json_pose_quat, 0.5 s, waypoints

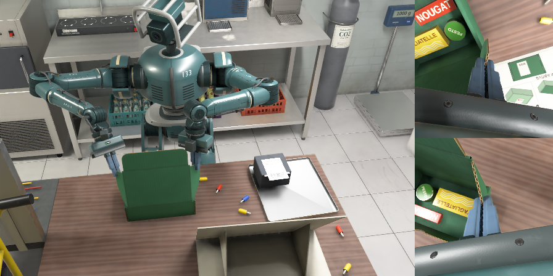R 525 -194 186, 59 30 -75, 55 -83 10, 2. L 515 81 194, 23 -1 -97, 51 85 11, 2. Base. Camera 1486 67 1132, -77 4 -64, 6 100 0
{"right": {"position": [0.525, -0.194, 0.186], "rotation": [0.057, -0.890, -0.286, -0.350], "gripper": 0.002}, "left": {"position": [0.515, 0.081, 0.194], "rotation": [0.111, 0.269, 0.957, 0.024], "gripper": 0.002}, "base": [0.000, 0.000, 0.000]}

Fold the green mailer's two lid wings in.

{"right": {"position": [0.489, -0.166, 0.154], "rotation": [0.005, -0.872, -0.004, -0.489], "gripper": 0.003}, "left": {"position": [0.480, 0.057, 0.167], "rotation": [0.258, -0.026, 0.966, 0.003], "gripper": 0.003}}
